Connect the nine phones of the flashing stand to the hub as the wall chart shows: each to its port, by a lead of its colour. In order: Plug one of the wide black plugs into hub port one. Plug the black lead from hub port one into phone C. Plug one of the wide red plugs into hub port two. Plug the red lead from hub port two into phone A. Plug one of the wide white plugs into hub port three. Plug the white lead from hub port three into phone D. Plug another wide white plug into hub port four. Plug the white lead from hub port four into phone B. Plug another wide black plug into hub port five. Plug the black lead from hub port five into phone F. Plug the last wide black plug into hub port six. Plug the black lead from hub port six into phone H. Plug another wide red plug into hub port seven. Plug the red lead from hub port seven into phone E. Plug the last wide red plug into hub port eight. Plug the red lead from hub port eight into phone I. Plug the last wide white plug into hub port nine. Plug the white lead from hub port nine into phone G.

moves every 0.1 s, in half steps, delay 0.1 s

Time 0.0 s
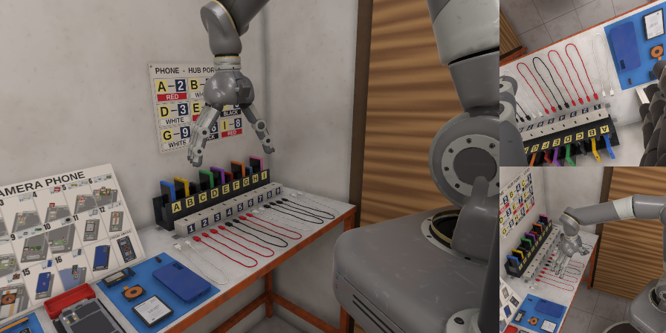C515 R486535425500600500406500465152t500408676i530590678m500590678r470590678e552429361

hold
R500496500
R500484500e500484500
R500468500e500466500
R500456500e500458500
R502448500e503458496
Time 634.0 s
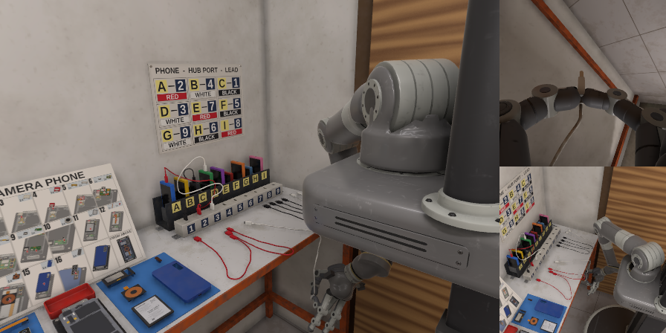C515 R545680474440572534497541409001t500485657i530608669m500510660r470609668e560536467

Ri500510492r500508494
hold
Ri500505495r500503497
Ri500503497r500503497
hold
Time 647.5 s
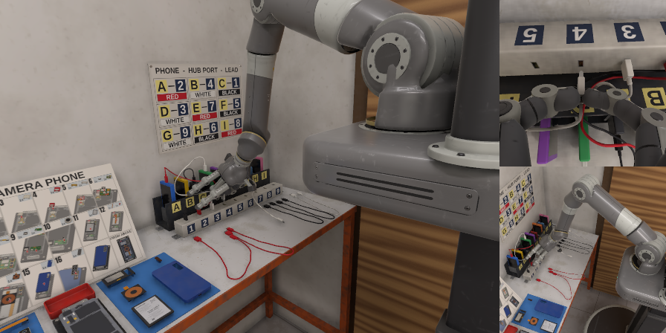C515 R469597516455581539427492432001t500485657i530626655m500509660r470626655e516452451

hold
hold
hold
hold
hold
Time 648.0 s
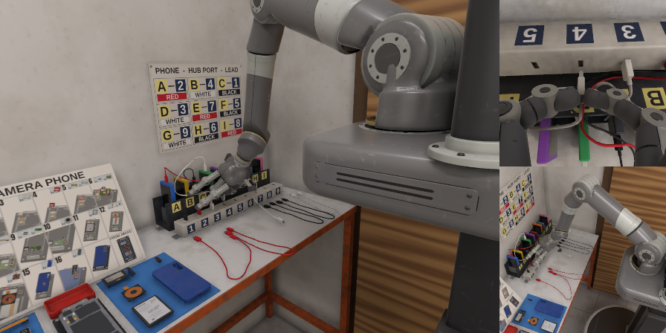C515 R469597516455581539427492432001t500485657i530626655m500509660r470626655e516452451

hold
hold
hold
hold
hold
R500504500
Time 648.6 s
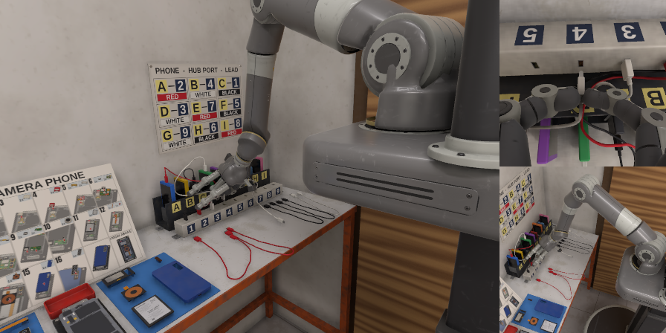C515 R469597516455581539427492432001t500485657i530626655m500509660r470626655e516452451

R500506500
R498508499502498501500
R498508499
R500510500500500500500
R499508502
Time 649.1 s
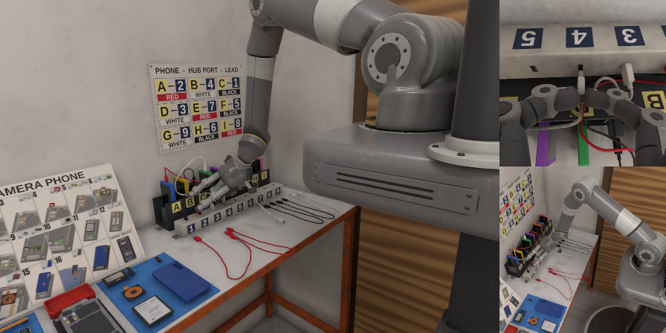C515 R469599515455580539427492432001t500485657i530626655m500509660r470626655e515453451

R500506500
hold
hold
hold
hold
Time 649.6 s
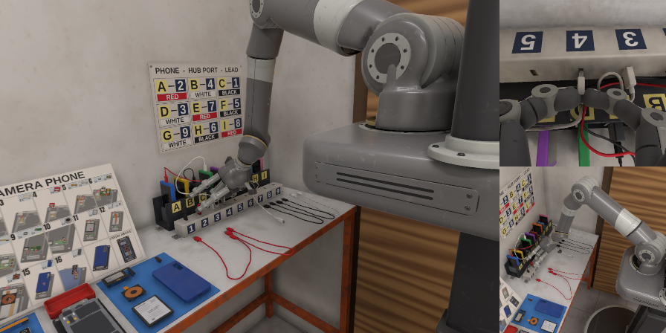C515 R469600516455580539427492432001t500485657i530626655m500509660r470626655e515454451

R500502500
R500504500
hold
hold
hold
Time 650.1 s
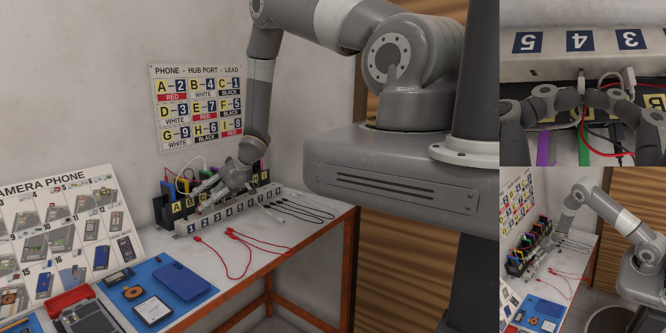C515 R469600516455580539427492432001t500485657i530626655m500509660r470626655e515454451

R501504498
R504504498
R504504498
R505504496
hold
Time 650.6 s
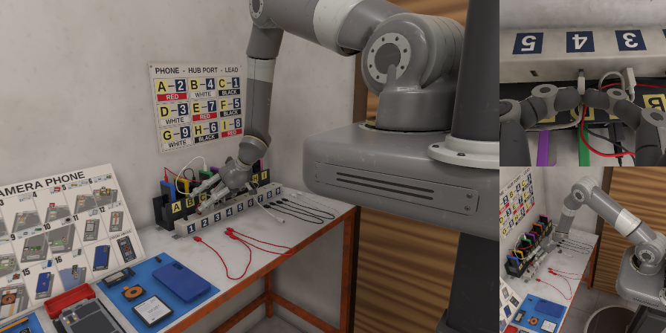C515 R469600515454580539427492432001t500485657i530626655m500509660r470626655e515454451

R505502496
hold
R502504497
hold
hold
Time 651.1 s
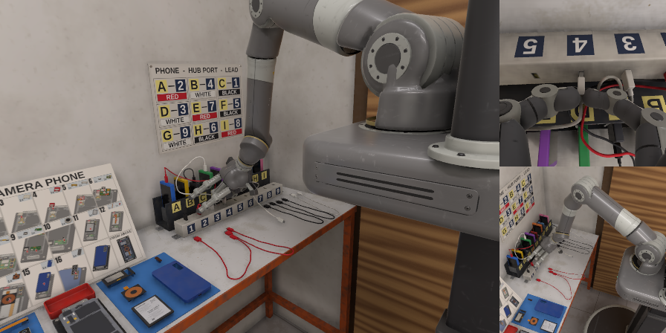C515 R470600514455580539427492432001t500485657i530626655m500509660r470626655e515454451

R500502500
hold
hold
hold
hold
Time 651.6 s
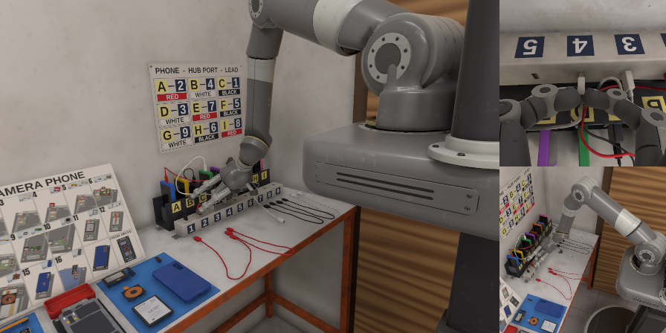C515 R470601514455580539427492432001t500485657i530626655m500509660r470626655e514454451

hold
hold
hold
hold
hold
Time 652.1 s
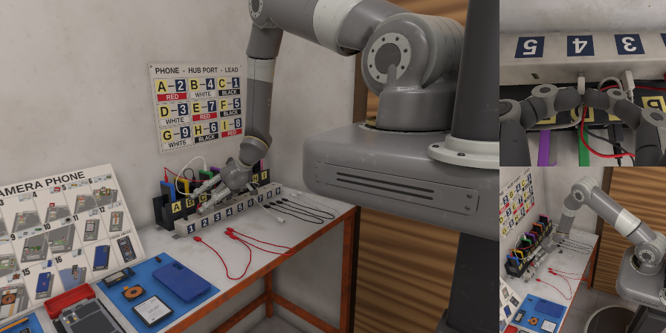C515 R470601514455580539427492432001t500485657i530626655m500509660r470626655e514454451

hold
hold
hold
R500506500
R500508500
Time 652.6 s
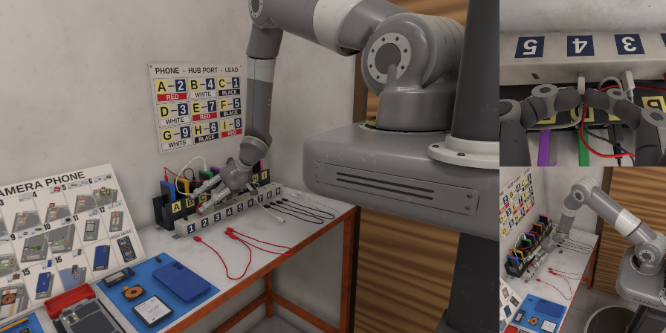C515 R470601514455580539427492432001t500485657i530626655m500509660r470626655e514454451

R500510500
R500512500
R500512500
R500516500
R500518500
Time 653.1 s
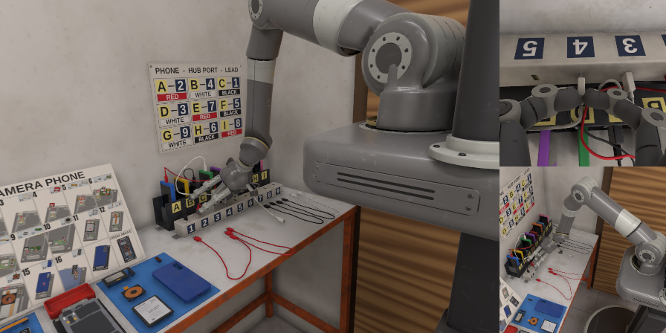C515 R470601515455580539427492432001t500485657i530626655m500510659r470626655e514455451

R500520500
hold
hold
hold
hold
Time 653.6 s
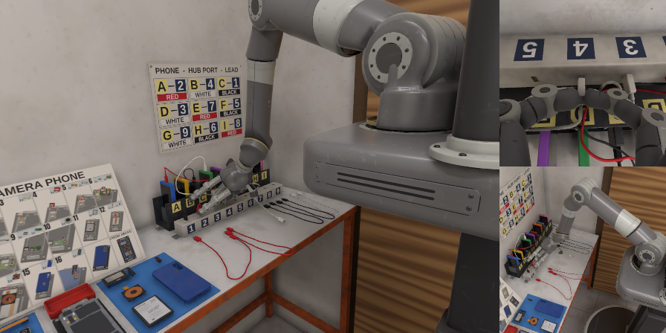C515 R470602515454580539427492432001t500485656i530626655m500510659r470626655e514456452

hold
hold
hold
hold
hold
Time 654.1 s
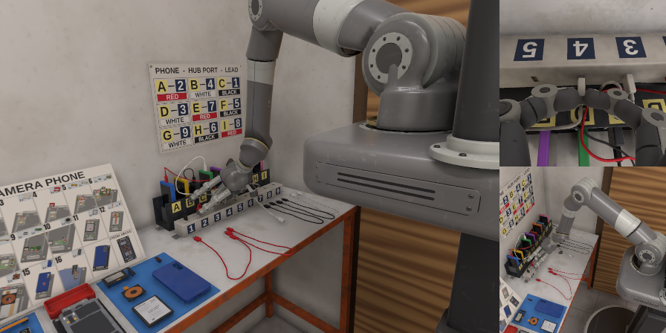C515 R470602515454580539427492432001t500485656i530626655m500510659r470626655e514456452

hold
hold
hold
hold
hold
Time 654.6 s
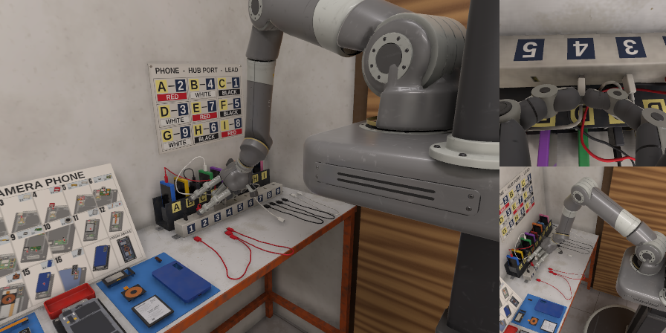C515 R470602515454580539427492432001t500485656i530626655m500510659r470626655e514456452

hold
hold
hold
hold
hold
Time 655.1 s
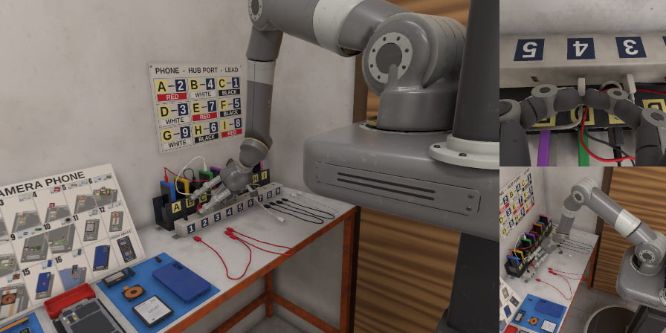C515 R470602515454580539427492432001t500485656i530626655m500510659r470626655e514456452

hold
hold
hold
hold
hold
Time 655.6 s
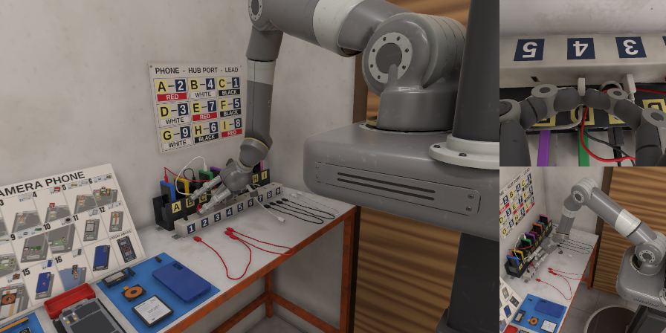C515 R470602515454580539427492432001t500485656i530626655m500510659r470626655e514456452

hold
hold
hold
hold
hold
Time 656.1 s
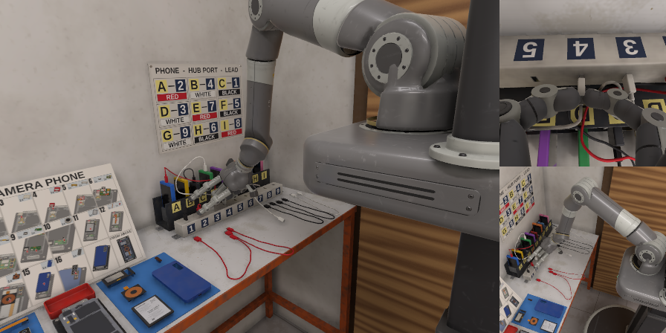C515 R470602515454580539427492432001t500485656i530626655m500510659r470626655e514456452

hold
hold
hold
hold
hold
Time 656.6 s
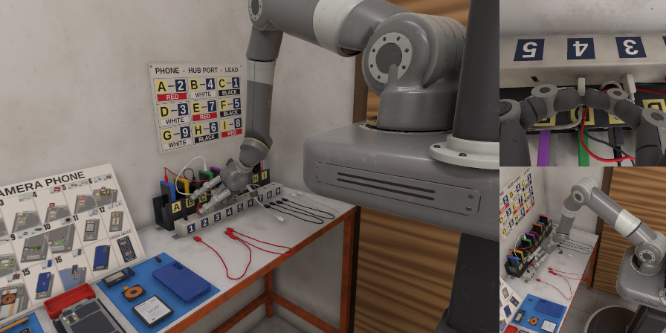C515 R470602515454580539427492432001t500485656i530626655m500510659r470626655e514456452

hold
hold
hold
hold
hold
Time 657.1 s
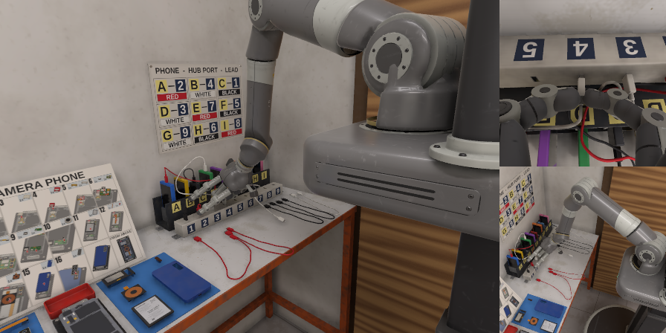C515 R470602515454580539427492432001t500485656i530626655m500510659r470626655e514456452

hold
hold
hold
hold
R500518500
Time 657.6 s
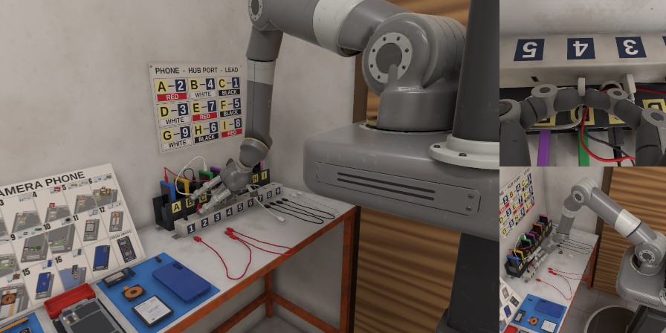C515 R470602515454580539427492432001t500485656i530626655m500510659r470626655e514456452

R500520500
hold
hold
hold
hold
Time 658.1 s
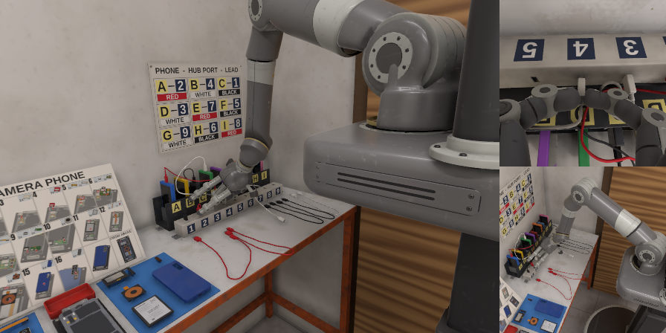C515 R470602515454580539428492432001t500485656i530626655m500510659r470626655e514456452

R502518501498492499500
R502520501498486499500
R502518501498498499500
R501512498500514500500
R501512498500522500500
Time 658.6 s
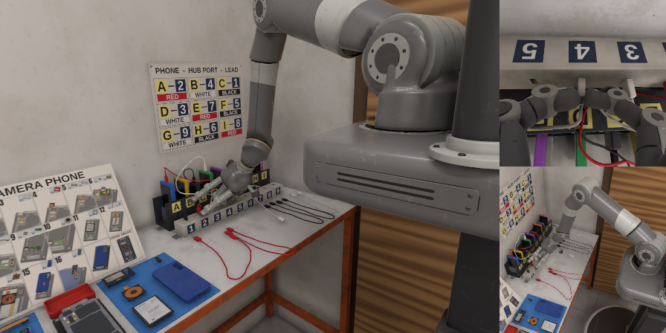C515 R470603515453580537431492428001t500485656i530626655m500510659r470626655e516456453

R501512498500520500500
R501512498500504500500
R503512499498490499500
R503512499498490499500
hold
